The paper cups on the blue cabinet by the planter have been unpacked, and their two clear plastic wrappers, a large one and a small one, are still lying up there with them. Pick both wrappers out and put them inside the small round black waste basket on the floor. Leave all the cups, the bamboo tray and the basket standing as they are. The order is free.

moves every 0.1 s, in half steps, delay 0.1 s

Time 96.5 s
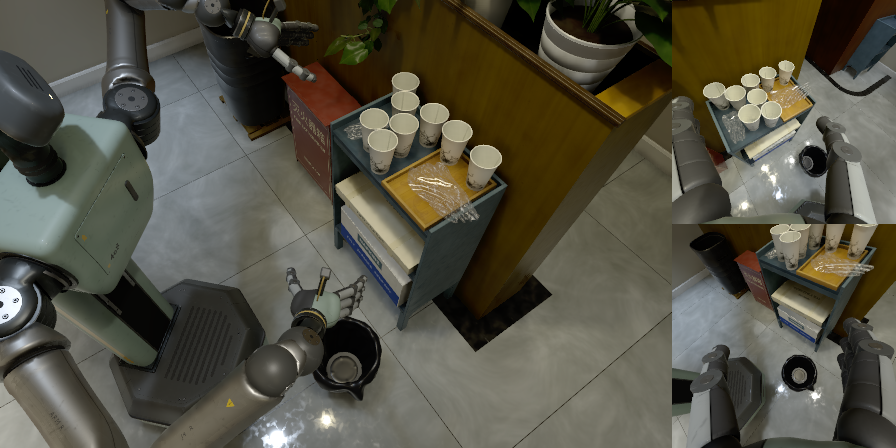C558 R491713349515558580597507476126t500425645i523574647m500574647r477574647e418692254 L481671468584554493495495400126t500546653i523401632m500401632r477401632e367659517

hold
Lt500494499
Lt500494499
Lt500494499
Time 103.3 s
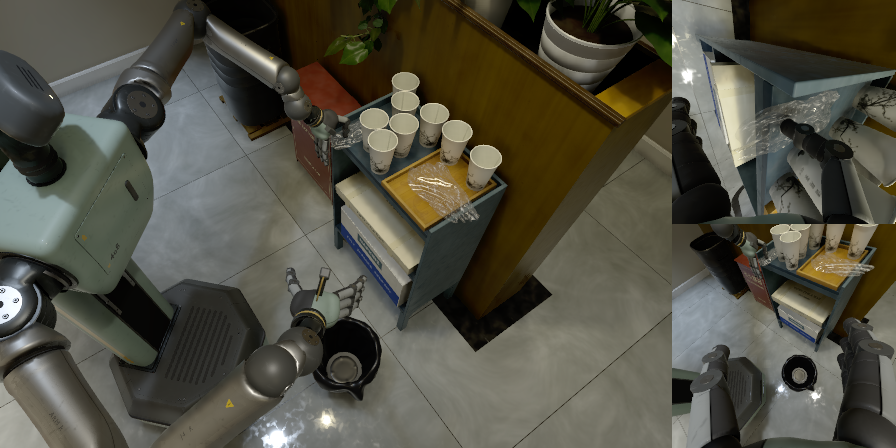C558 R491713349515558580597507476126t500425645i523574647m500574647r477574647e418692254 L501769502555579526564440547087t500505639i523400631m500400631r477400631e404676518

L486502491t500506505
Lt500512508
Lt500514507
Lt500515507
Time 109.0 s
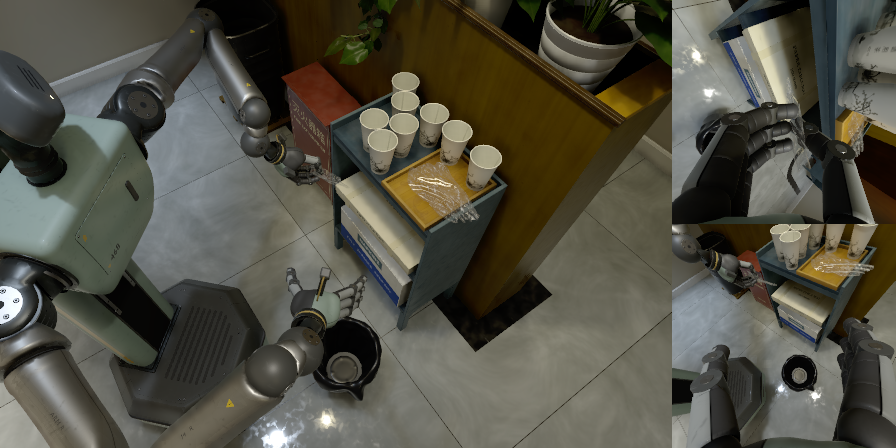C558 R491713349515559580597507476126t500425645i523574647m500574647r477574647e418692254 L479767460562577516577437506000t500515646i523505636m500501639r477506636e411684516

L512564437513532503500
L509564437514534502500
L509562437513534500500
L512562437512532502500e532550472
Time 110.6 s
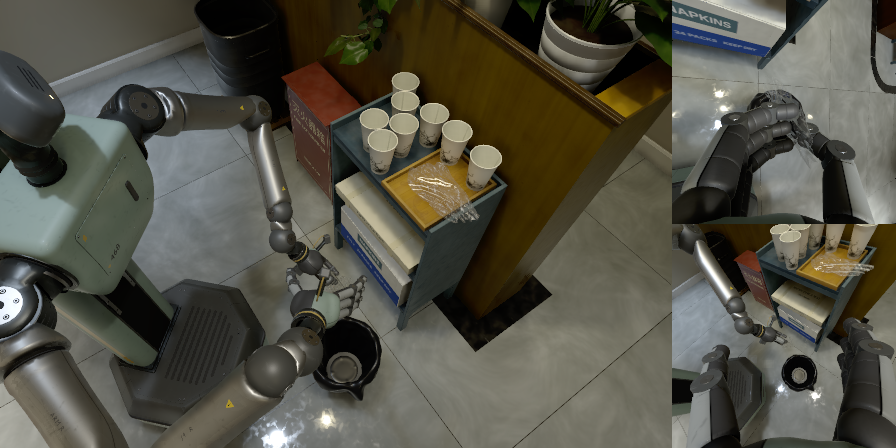C558 R491713349516559580597507476126t500425645i523574647m500574647r477574647e418692254 L491825403556582487540460418000t500515646i523505636m500501639r477506636e439726481

L510564435513532503500
L510562435513532503500
L512562437513532503500
L512560439513532503500
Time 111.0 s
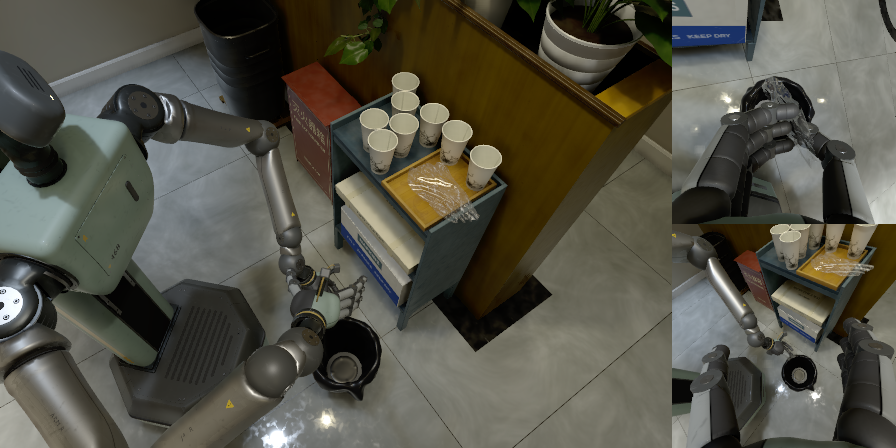C558 R491713349516558580597507476126t500425645i523574647m500574647r477574647e418692254 L494840388551585483519469407000t500515646i523505636m500501638r477506636e445733464

L508558441512530502500
L508554444512528502500
L507548451510526503500
L509540458509522502500
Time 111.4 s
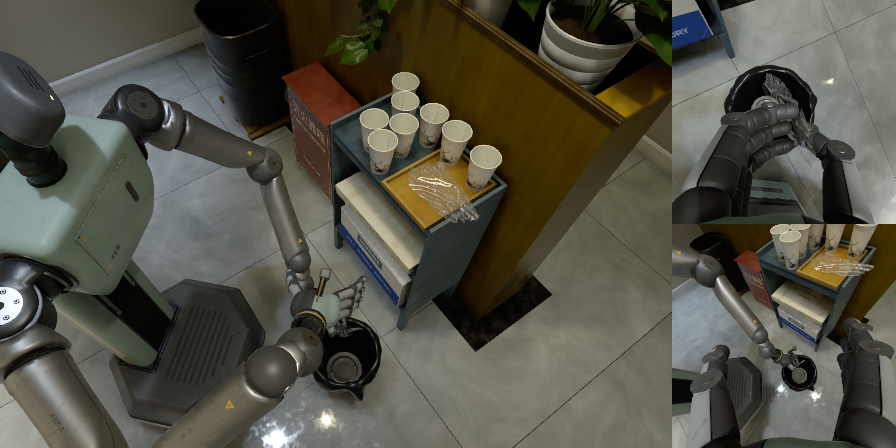C558 R491713349516558580597507476126t500425645i523574647m500574647r477574647e418692254 L497854375544587480497479402000t500516646i523505636m500501638r477506636e447738444

L507534464507518501500
L503526471506514500500
L500514484503508500500
hold
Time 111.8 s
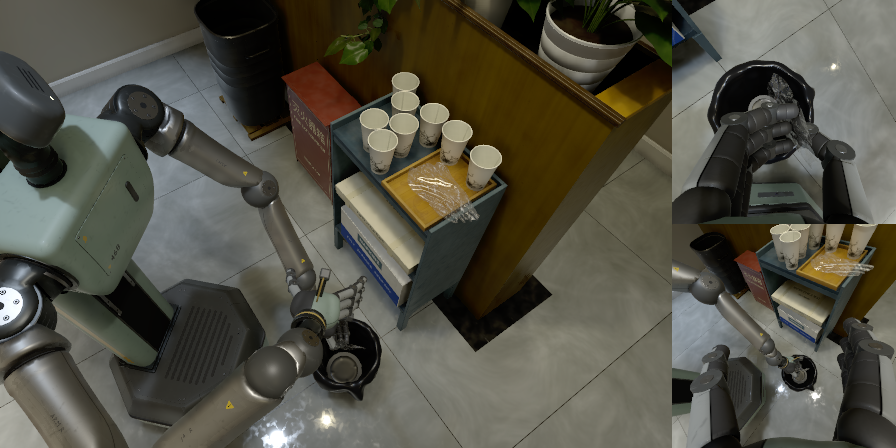C558 R491713348516558580597507476126t500425645i523574647m500574647r477574647e418692254 L499862367541589479483484403000t500516646i523505636m500501638r477506636e444741428

L500498503500500500500
hold
hold
hold
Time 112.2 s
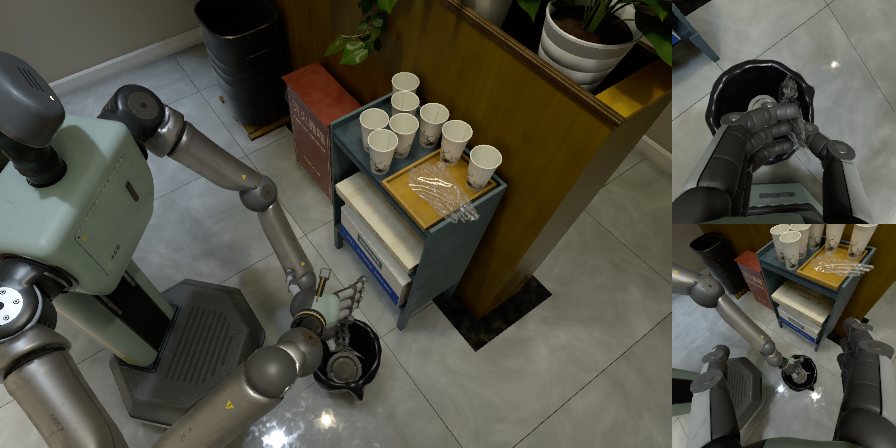C558 R491713349515558580597507476126t500425645i523574647m500574647r477574647e418692254 L499862366540589479482485403000t500516646i523505636m500501638r477506636e444741427

hold
hold
L500498503
hold
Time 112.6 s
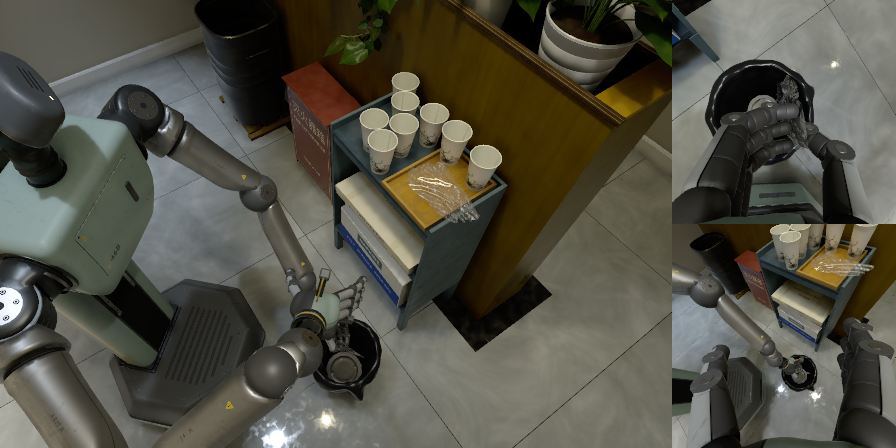C558 R491713349516558580597507476126t500425645i523574647m500574647r477574647e418692254 L499862366540589479482485403000t500516646i523505636m500501638r477506636e444741427

hold
hold
R499502502 L499500502
R499510502e502510501 L499508502e498512496
R497520503e502524501 L498520499e500524497
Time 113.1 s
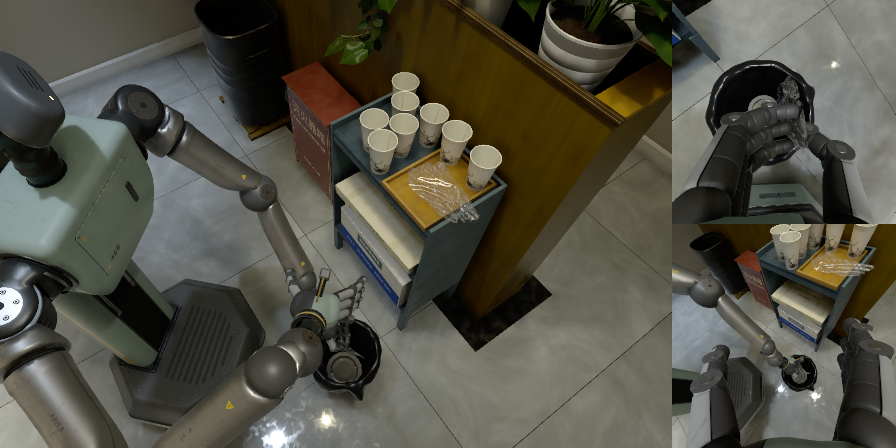C558 R491714348516558580597507476126t500425645i523574647m500574647r477574647e418692254 L499863367540589479482485403000t500516646i523505636m500501638r477506636e444741427

R499530502e503536503 L500530500e500534497
R499540502e502540501 L500538500e496540492
R499550502e500546500 L499550502e491546482
R497548500e502546501 L499548502e492548485
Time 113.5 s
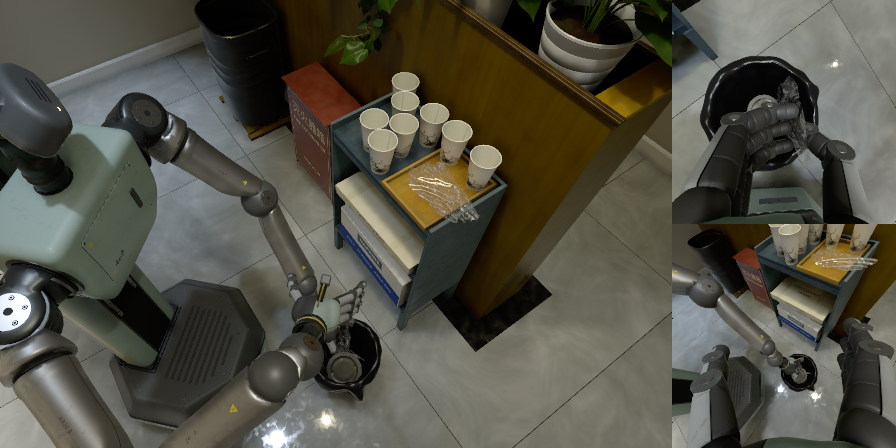C558 R491721349516558580597507476126t500425645i523574647m500574647r477574647e418699254 L499870366540589479482485403000t500516646i523505636m500501638r477506636e444748426

R497542500e502542501 L499540502e495544493
R497534503e502538501 L499534502e500538497
R497536503e503538503 L499536502e500540494
R499534502e503538503 L500534500e500540497
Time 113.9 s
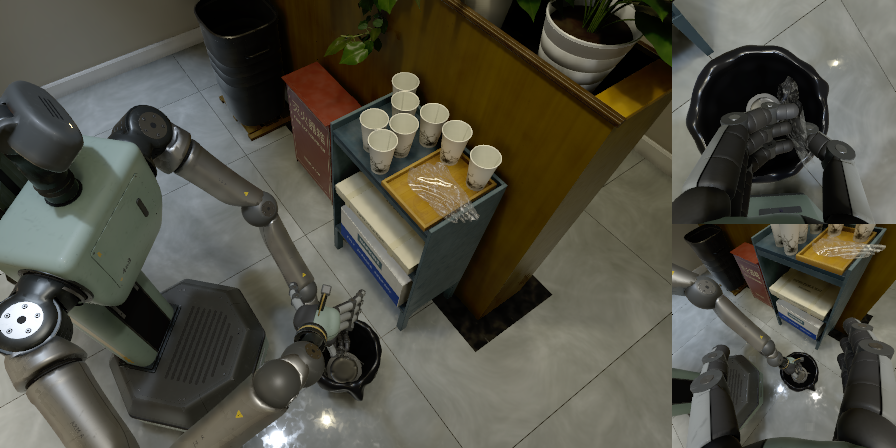C558 R491731348516558580597507476126t500425645i523574647m500574647r477574647e418708254 L499880367540589479482485403000t500516646i523505636m500501638r477506636e443758425

R499538502e503540503 L497538500e498540496
R499538502e502540501 L499540502e498542493
R499536502e502538501 L500534500e500540497
R499536502e502540501 L499534502e500540497
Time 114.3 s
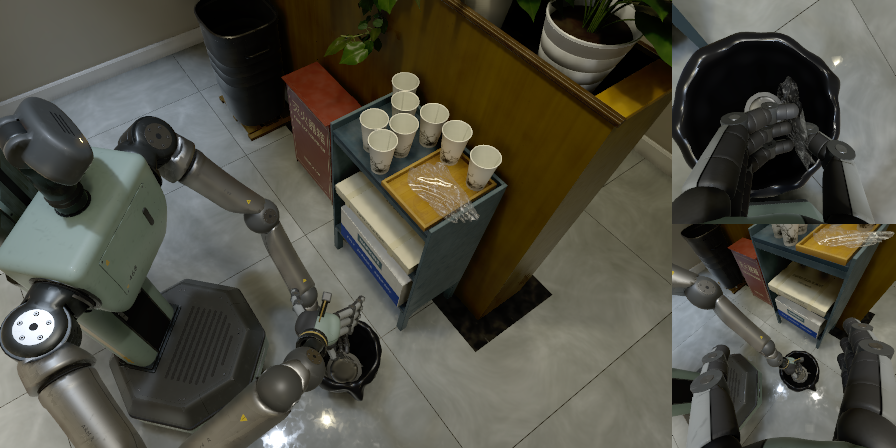C558 R491740349516558580597507476126t500425645i523574647m500574647r477574647e418717254 L499889367540589479482485403000t500516646i523505636m500501638r477506636e443767425

R499536502e502538501 L499536502e498538496
R499536502e502538501 L500536500e498540496
R497538500e502540501 L500536500e500540497
R496538502e502542501 L499538502e500540497
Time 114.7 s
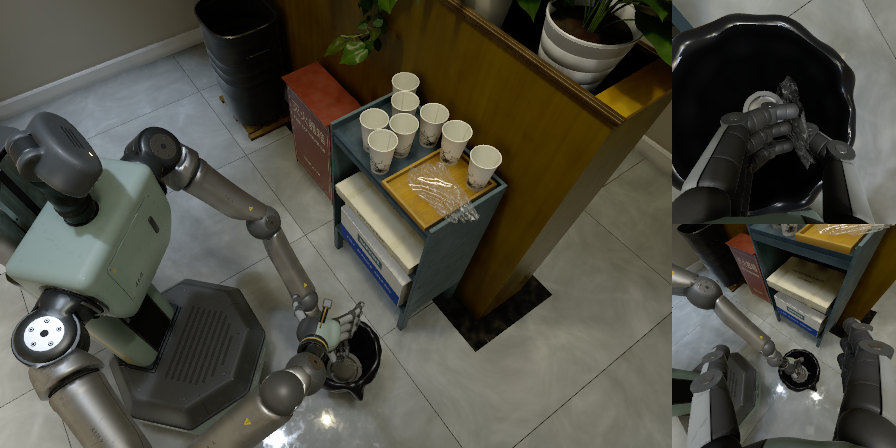C558 R491748349516558580597507476126t500425645i523574647m500574647r477574647e418725254 L499897366540589479482485403000t500516646i523505636m500501638r477506636e443775425

R499538502e502542501 L499538502e500542497
R499534502e503538503 L500534500e502540501
R499526502e503534503 L500526500e508536509
R499516502e503524503 L499516502e505524507
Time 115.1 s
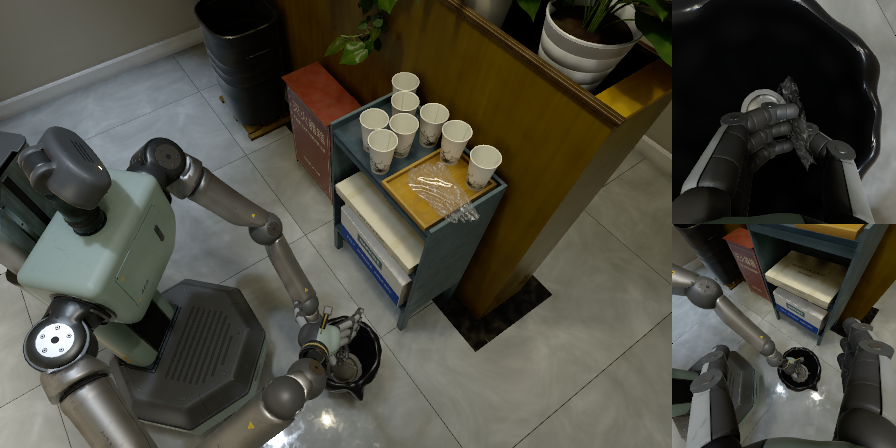C558 R491757348516558580597507476126t500425645i523574647m500574647r477574647e418734254 L499906367540589479482485403000t500516646i523505636m500501638r477506636e443784425

R499506502 L499504502e500510500
Le497502495
hold
hold
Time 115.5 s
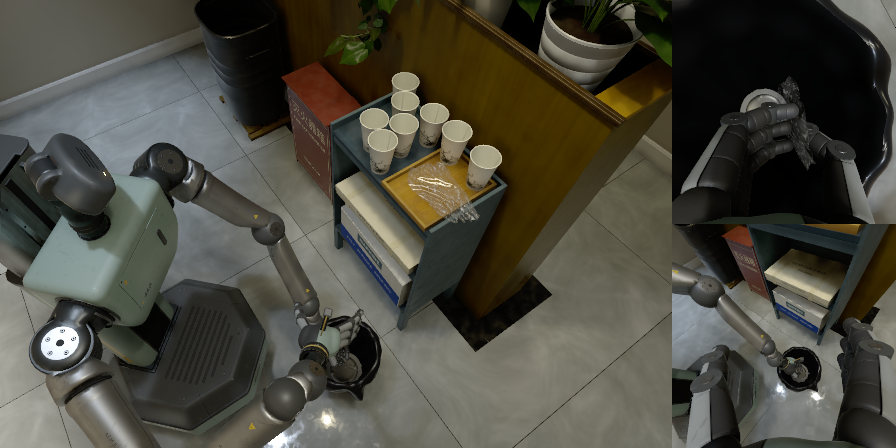C558 R491759349516558580597507476126t500425645i523574647m500574647r477574647e418737254 L499908367540589479482485403000t500516646i523505636m500501638r477506636e444787427

hold
Lt500496499i500493505m500492505r500492505
Li500488507m500487506r500488507
Li500488507r500488507
Li500487506m500487505r500487506
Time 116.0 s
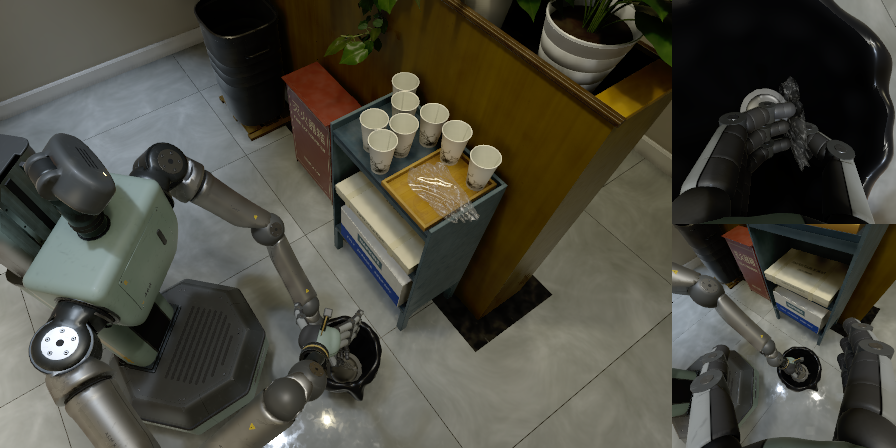C558 R491759348516558580597507476126t500425645i523574647m500574647r477574647e418737254 L499908367540589479482485403000t500514646i523500640m500496642r477500640e444787427

Li500487505m500486504r500487505
Li500486505m500486504r500486505
Li500486504m500486503r500486504
Li500486503m500486502r500486503
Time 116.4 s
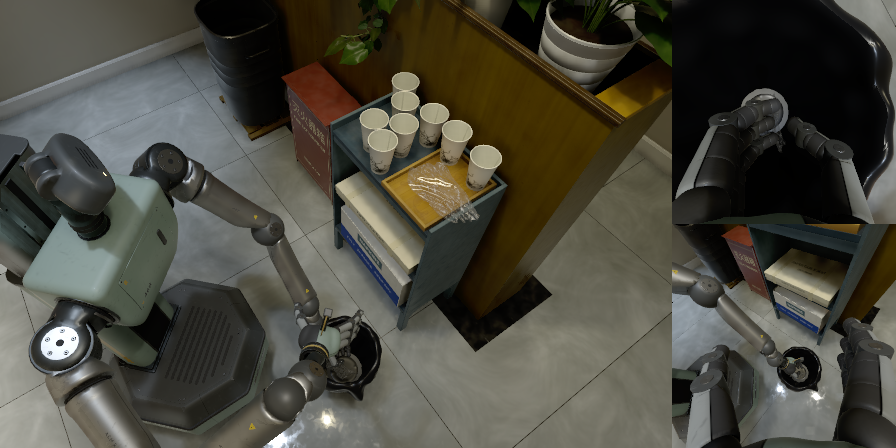C558 R491759348515558580597507476126t500425645i523574647m500574647r477574647e418737254 L499908367540589479482485403015t500512645i523485646m500480647r477485647e444787427

Li500486503m500486502r500486503
Li500485502m500485501r500485502
Li500485501m500485500r500485501
Li500485500m500485499r500485500
